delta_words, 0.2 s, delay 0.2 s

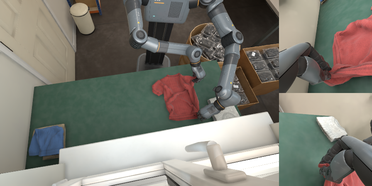R 415 905 484, -1 100 0, 61 1 -79, 0, tips 15 32 122, 23 46 123, 6 47 125, -13 48 121. L 404 909 218, 1 100 -5, 87 2 50, 0, tips 15 -38 124, 24 -51 125, 6 -48 125, -13 -48 121. Base. Camera 974, 1 93 38, 100 -1 0

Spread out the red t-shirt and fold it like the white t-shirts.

R right 31 down 4 away 7 cw 6t506531486i499481490m500489494r500500501 L right 32 down 5 away 7 tipnear 1 ccw 4t507461479i498524488m500512493r500500500 B500500500
